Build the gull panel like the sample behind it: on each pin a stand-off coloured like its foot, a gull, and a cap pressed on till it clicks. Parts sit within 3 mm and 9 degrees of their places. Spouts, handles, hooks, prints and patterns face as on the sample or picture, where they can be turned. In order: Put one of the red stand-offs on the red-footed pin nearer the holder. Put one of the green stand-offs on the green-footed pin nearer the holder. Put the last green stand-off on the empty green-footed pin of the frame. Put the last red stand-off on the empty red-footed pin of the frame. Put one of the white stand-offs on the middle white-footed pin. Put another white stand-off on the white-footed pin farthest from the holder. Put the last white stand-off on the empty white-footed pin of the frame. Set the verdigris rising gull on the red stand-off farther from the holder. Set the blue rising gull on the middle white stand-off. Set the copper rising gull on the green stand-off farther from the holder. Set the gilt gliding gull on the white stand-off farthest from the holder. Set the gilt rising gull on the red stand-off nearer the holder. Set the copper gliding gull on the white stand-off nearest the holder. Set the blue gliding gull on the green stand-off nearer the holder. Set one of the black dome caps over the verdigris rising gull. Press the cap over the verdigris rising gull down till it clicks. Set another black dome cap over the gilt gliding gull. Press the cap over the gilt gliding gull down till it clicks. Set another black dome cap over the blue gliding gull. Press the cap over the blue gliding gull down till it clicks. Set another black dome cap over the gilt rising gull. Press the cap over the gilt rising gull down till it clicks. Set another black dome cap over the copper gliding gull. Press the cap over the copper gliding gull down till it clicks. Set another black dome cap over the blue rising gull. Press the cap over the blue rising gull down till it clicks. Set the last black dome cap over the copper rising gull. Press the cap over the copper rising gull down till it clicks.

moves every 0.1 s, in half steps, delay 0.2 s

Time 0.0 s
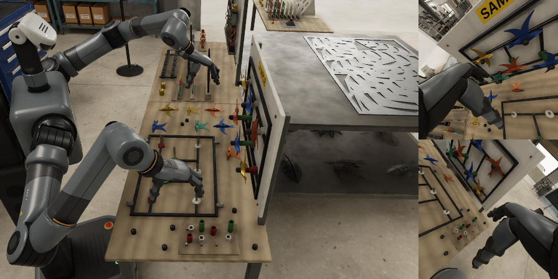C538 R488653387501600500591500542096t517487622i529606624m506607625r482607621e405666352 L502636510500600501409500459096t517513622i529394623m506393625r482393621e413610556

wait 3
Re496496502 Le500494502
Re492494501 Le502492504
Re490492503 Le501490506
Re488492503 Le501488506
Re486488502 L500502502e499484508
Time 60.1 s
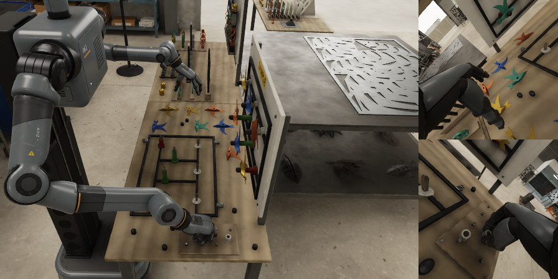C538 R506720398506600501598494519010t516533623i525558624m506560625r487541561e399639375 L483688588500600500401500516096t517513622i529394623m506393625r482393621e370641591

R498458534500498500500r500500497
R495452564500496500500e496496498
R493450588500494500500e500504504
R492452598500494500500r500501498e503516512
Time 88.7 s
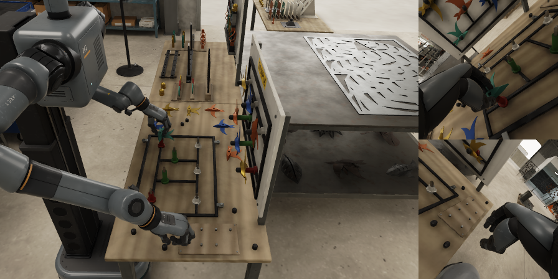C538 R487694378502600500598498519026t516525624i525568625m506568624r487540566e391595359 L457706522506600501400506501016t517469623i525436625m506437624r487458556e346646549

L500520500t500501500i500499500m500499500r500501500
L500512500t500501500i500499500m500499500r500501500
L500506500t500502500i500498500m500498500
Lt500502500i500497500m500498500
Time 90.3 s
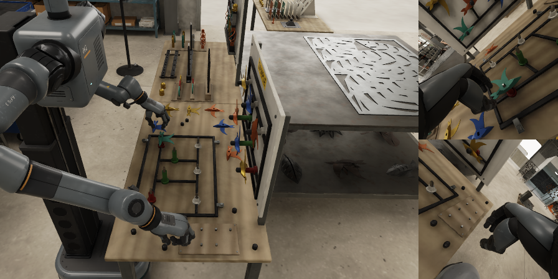C538 R487694378502600500598498519026t516525624i525568625m506568624r487540566e391595359 L452704537506600501400506501027t517475624i526431625m506431625r487459566e340638558

L469548585e495466550
L472548575e498474538
L480536554
L488522533
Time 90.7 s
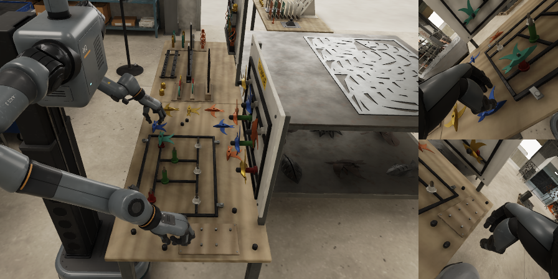C538 R487694378502600500598498519026t516525624i525568625m506568624r487540566e391595359 L445715557505600500400505501027t517475624i526431625m506431625r487459566e338631569

L495512513
L498504504
hold
hold
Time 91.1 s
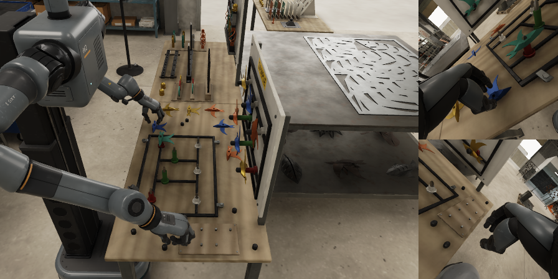C538 R487694378502600500598498519026t516525624i525568625m506568624r487540566e391595359 L444717560505600500400505501027t517475624i526431625m506431625r487459566e338630570

hold
L502512500500502500500
L502522498500504502500
L502522498
L500518500t500497500i500503500m500503500
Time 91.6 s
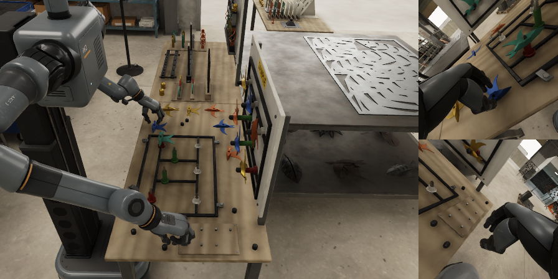C538 R487694378502600500598498519026t516525624i525568625m506568624r487540566e391595359 L444719559504600501400504502027t517475624i526431625m506431625r487459566e339631571

L500510500t500495500i499505500m500505500
L498506500t500495500i499505500m500505500
Lt500495500i499506500m500506500
L500500500t500496500i499506500m500506500
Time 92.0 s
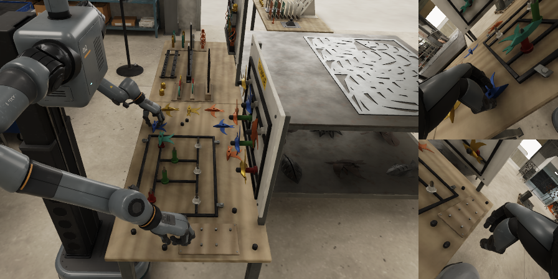C538 R487694378502600500598498519026t516525624i525568625m506568624r487540566e391595359 L444722559504600501400504503019t517471624i525435625m506435625r487459566e340632570

Lt500499499i500501499m500501499
Lt501494498i500502499m500501498r500500499
Lt501489497i500503499m500503498r500500497
Lt501489497i500504499m500504498
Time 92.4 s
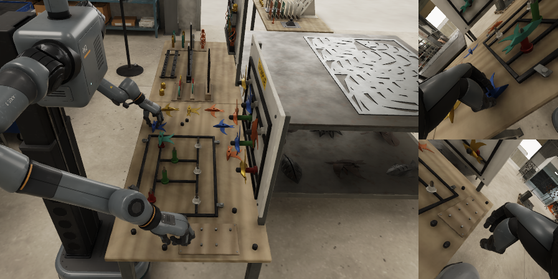C538 R487694378502600500598498519026t516525624i525568625m506568624r487540566e391595359 L444722559504600501400504503017t517471624i525437625m506437625r487459566e340632570

Li500505498m500505498r500500497
Li500506498r500500497
hold
Lr500500497
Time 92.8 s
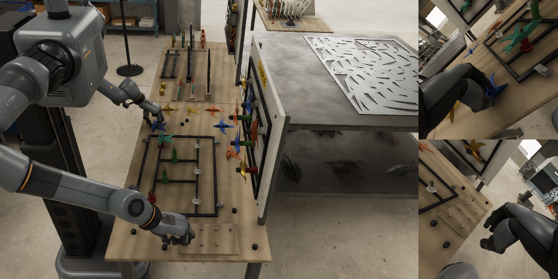C538 R487694378502600500598498519026t516525624i525568625m506568624r487540566e391595359 L444722559504600501400504503015t517469623i525437625m506437624r487459563e340632570

L500498500
L502486498r500499497
L505470492
L519452474
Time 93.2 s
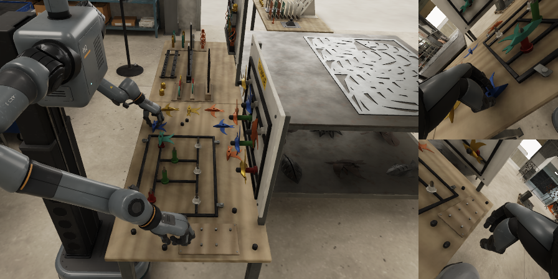C538 R487694378502600500598498519026t516525624i525568625m506568624r487540566e391595359 L444721559504600500400504503015t517469623i525437624m506437624r487459559e340632571

L533438453r500499498
L545430440
L547428435502498500500
L550434431
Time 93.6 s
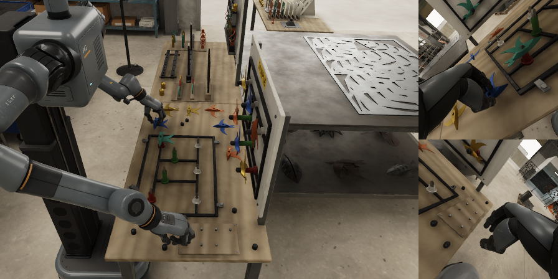C538 R487694378502600500598498519026t516525624i525568625m506568624r487540566e391595359 L449710552504600500400504503015t517469623i525437624m506437624r487458557e341633570

L554444425
L559464420
L562482414498500500500
L562498412
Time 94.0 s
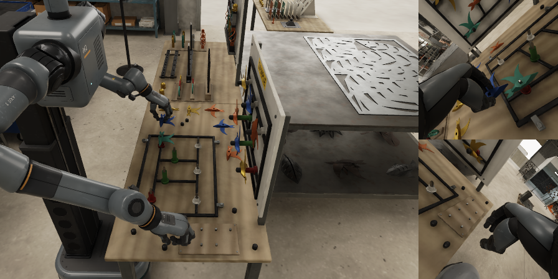C538 R487694378502600500598498519026t516525624i525568625m506568624r487540566e391595359 L460697537504600502400504502015t517469623i525437624m506437624r486458556e351646565

L564504410
L564506410500498500500e582550448
L562506410e592542470
L562510412e602534489
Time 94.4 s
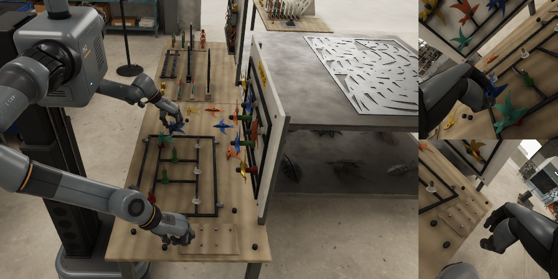C538 R487694378502600500598498519026t516525624i525568625m506568624r487540566e391595359 L473697518504600501400504501015t517469623i525437624m506437624r486458556e368659553

L562514414498500498500e612526502
L562518414498498498500e622516507
L561522416e624506503
L559524422e621496499
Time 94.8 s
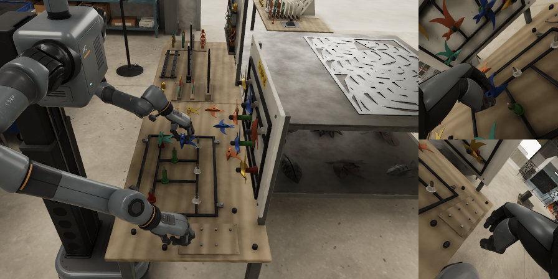C538 R487694378502600500598498519026t516525624i525568625m506568624r487540566e391595359 L486699499504600501400504500015t517469623i525437624m506437624r486458556e392665552

L552524429e613488496
L538520448e587484497
L521512470e556486500
L509504489498500500500e526492503
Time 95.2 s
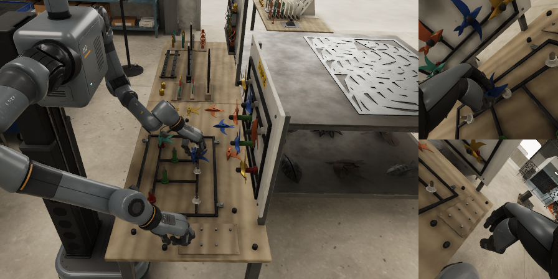C538 R487694378502600500598498519026t516525624i525568625m506568624r487540566e391595359 L498704482504600502400504500015t517469623i525437624m506437624r486458556e415663551

Le508498501
L498500500
hold
hold
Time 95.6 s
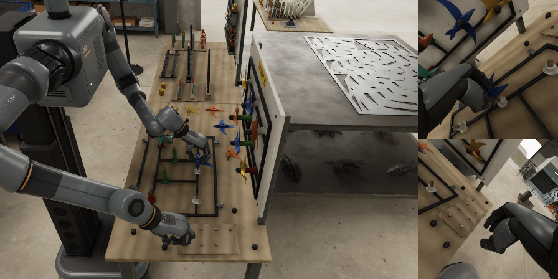C538 R487694378502600500598498519026t516525624i525568625m506568624r487540566e391595359 L500706480504600501400504500015t517469623i525437624m506437624r486458556e419662552

hold
L500506502500502498500
L498514502
L498518502502502498500
L500516500
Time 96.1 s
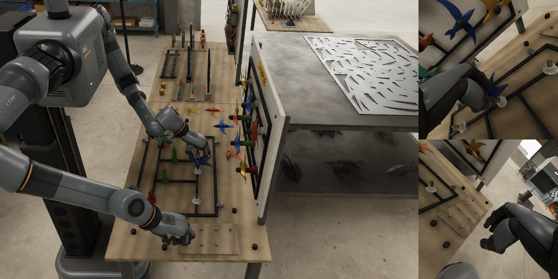C538 R487694378502600500598498519026t516525624i525568625m506568624r487540566e391595359 L500707480505600501400505500015t517469623i525437624m506437624r486458556e418662552

L500518500
L500524500t500493498i500504499m500504499
L498524500t500498500i500501500m500501500
L498522500t500501500i500499500m500499500
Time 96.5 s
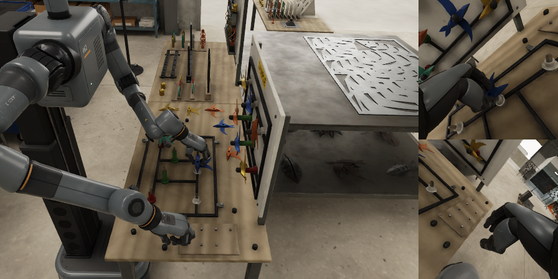C538 R487694378502600500598498519026t516525624i525568625m506568624r487540566e391595359 L500711480505600502400505501015t517469623i525437624m506437624r486458556e418662552

L500514500t500501500i500499500m500499500
Lt500502500i500498500m500498500
Lt500502500i500498500m500498500
Lt500504500i500496500m500497500
